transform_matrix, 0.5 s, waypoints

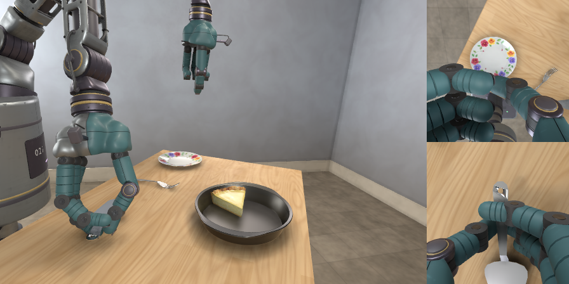R 478 -496 48, 10 -39 -92, -99 4 -13, 0, tips 0 -13 233, 37 -13 213, 0 14 238, -37 39 235. L 753 -33 314, 0 0 -100, 0 -100 0, 0, tips 0 0 232, 37 -18 173, 0 -18 173, -37 -18 173. Camera 585 -993 365, 24 93 -27, 97 -23 5
right matrix: -0.084 -0.991 0.104 0.478 -0.920 0.037 -0.390 -0.496 0.382 -0.128 -0.915 0.048; gripper: 0.000; thumb: 0.000 -0.013 0.233; index: 0.037 -0.013 0.213; middle: 0.000 0.014 0.238; ring: -0.037 0.039 0.235
left matrix: 1.000 -0.001 -0.004 0.753 -0.001 -1.000 0.002 -0.033 -0.004 -0.002 -1.000 0.314; gripper: 0.000; thumb: 0.000 0.000 0.232; index: 0.037 -0.018 0.173; middle: 0.000 -0.018 0.173; ring: -0.037 -0.018 0.173

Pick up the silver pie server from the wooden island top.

right matrix: -0.098 -0.989 0.114 0.478 -0.884 0.034 -0.467 -0.496 0.458 -0.146 -0.877 0.050; thumb: 0.000 -0.017 0.232; index: 0.037 -0.013 0.214; middle: 0.000 0.008 0.237
left matrix: 1.000 0.000 -0.002 0.753 0.000 -1.000 0.002 -0.034 -0.002 -0.002 -1.000 0.314; index: 0.037 -0.018 0.174; ring: -0.037 -0.018 0.174
